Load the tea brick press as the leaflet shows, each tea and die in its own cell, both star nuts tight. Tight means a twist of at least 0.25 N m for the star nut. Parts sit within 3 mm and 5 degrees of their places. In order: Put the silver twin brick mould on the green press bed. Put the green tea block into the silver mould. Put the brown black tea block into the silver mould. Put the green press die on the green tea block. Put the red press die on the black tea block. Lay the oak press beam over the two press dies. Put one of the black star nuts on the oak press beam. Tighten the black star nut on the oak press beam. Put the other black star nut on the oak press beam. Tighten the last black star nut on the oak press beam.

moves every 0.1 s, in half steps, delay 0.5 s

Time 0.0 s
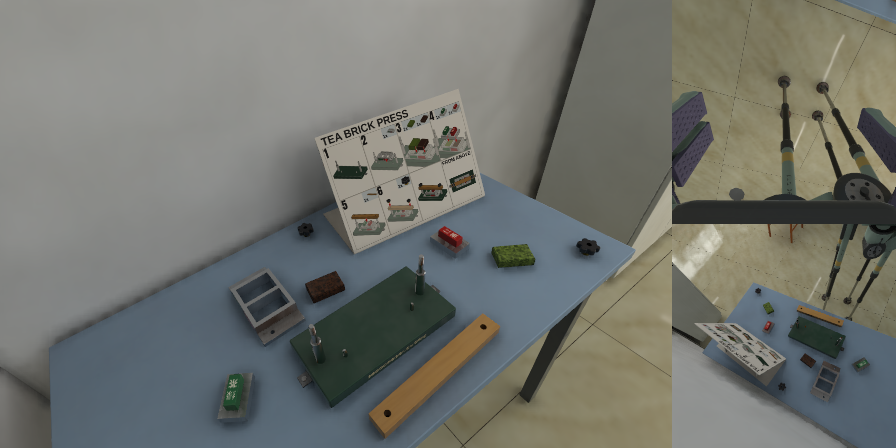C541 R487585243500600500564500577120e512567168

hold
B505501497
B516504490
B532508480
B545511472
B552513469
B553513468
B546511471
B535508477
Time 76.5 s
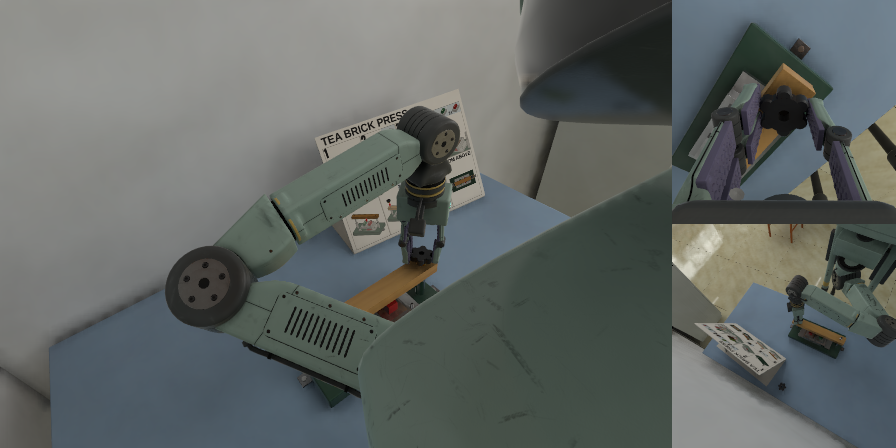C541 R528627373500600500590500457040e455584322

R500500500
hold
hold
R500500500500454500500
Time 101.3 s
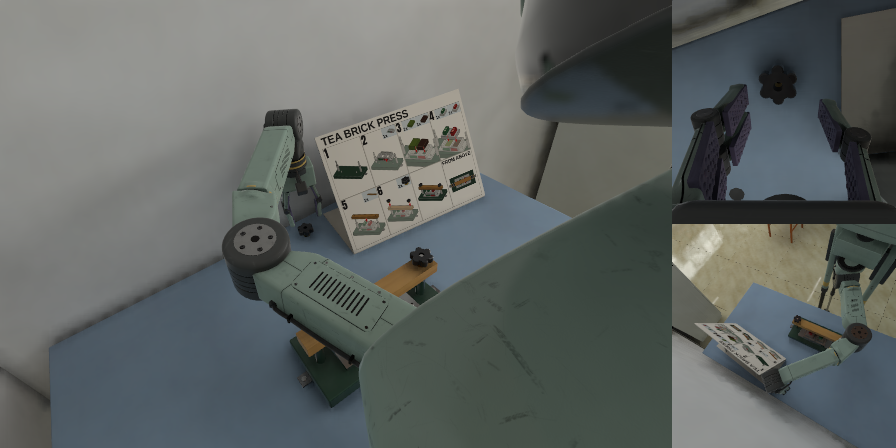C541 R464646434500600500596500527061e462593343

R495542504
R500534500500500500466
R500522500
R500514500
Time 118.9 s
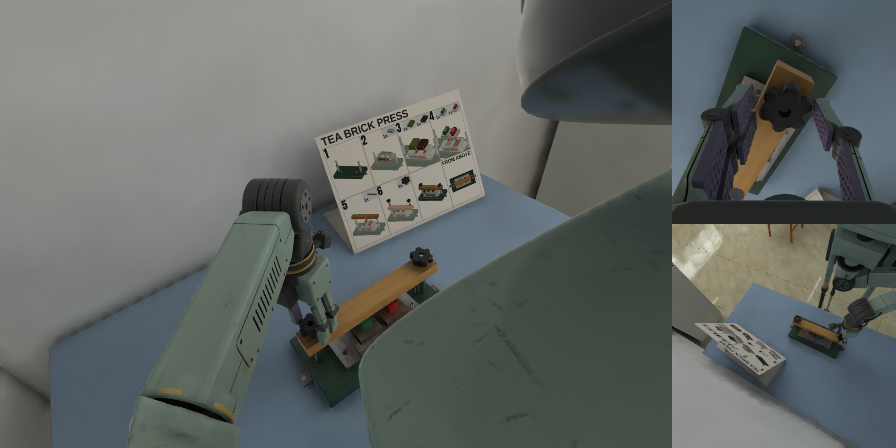C541 R476627339500600500409500541051e468572249

R500500500500386500500e500500500
R500500500500396500480e502496499
R500500500500434500500
R500500500500474500500e500498500
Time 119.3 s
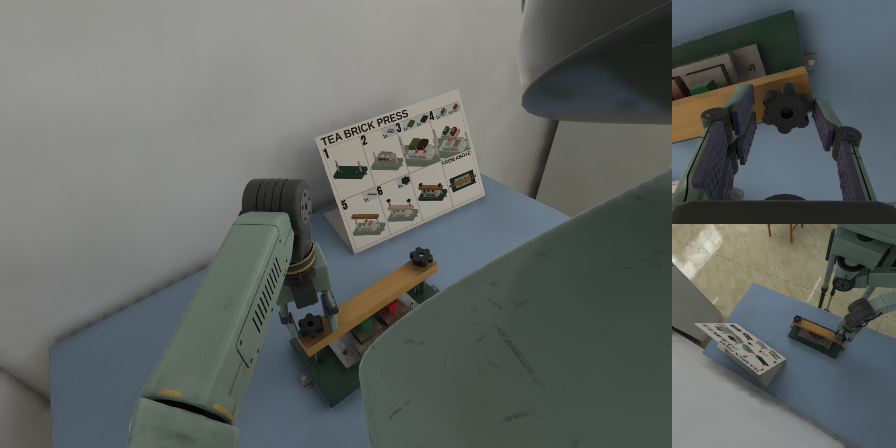C541 R476627339500600500408500460051e468572249

R500500500500496500500
R501500504502510499500
R501500504502548499500
R501500504502590499500
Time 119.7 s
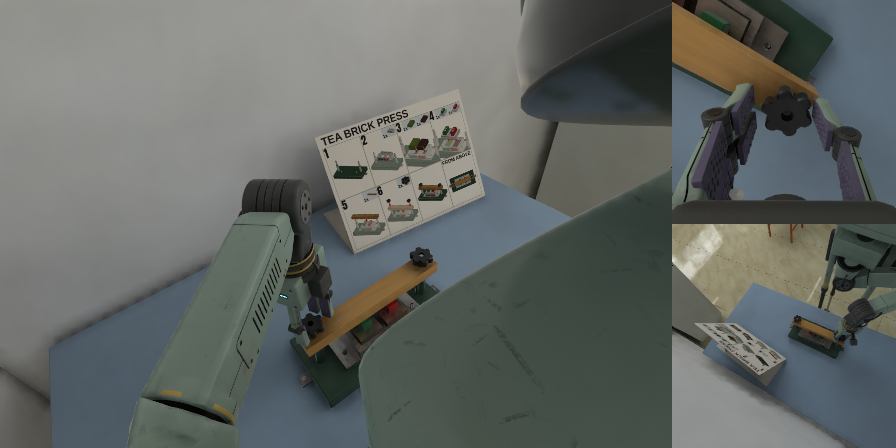C541 R476627339500600500463500407049e468572249

R501500504500612500500
R501500504500612500500e482534510
R501500504500612500500e492516507
R502500506500616500500e495506504
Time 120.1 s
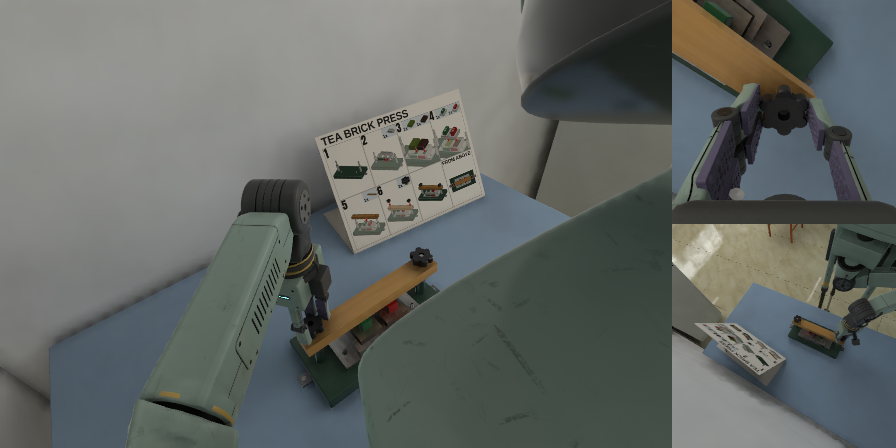C541 R476627338500600500462500408040e468572249

R504500505499618498500e500494500
R504500505501614497500e499500498
R504500505501614497500e496506501
R504500505499616498500e495504504
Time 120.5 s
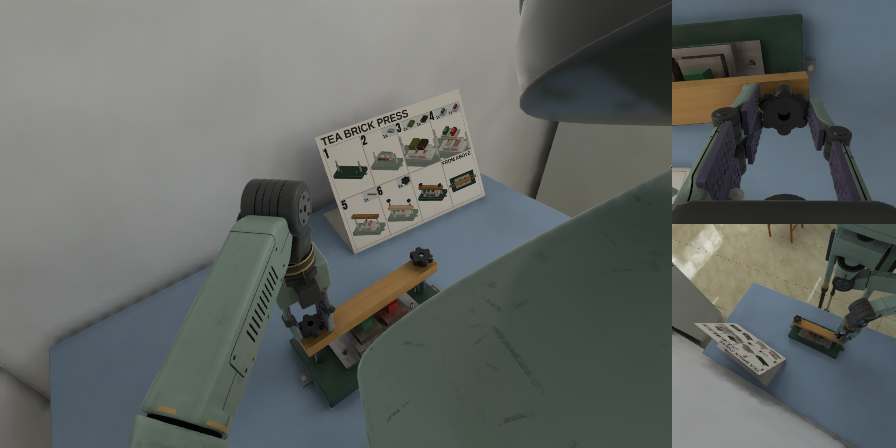C541 R476627338500600500408500461040e464582250

R504500505499616498500e497502503
R504500505499616498500e498500501
R504500505499614498500e499496498
R504500505499616498500e499498503
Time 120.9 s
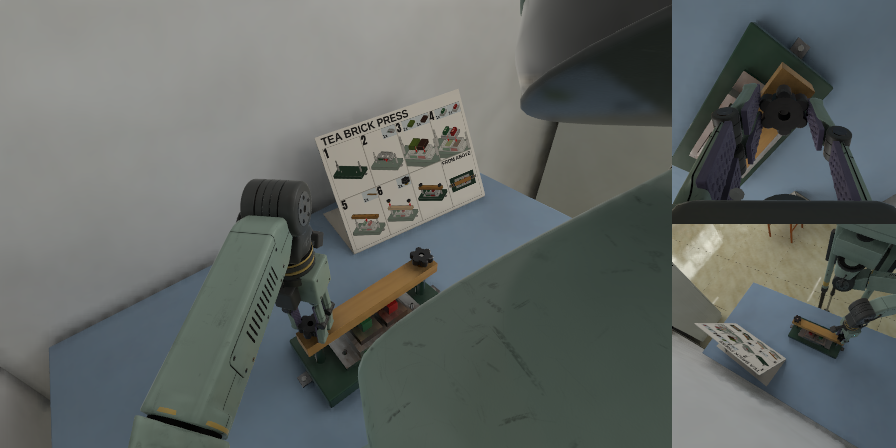C541 R476627338500600500410500543040e463582250

R503500503499614498500e499500503
R503500503499616498500e499498503
R503500503500616500500e495506506
R503500503500616500500e497502505
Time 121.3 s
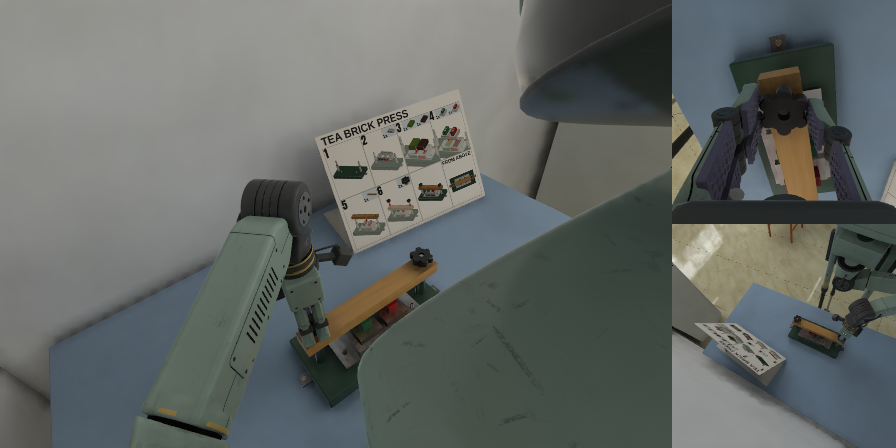C541 R476627338499600500472500596040e463583250

R503500503500614500500e492514509
R503500503500606500500
R503500503500570500500
R503500503500528500511
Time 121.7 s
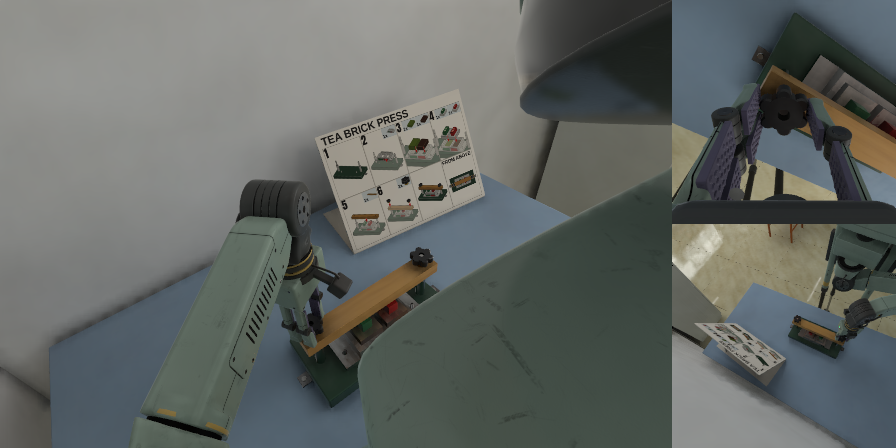C541 R476627338500600500553500585040e463583250

hold
hold
R500500500500502500500
R500500500
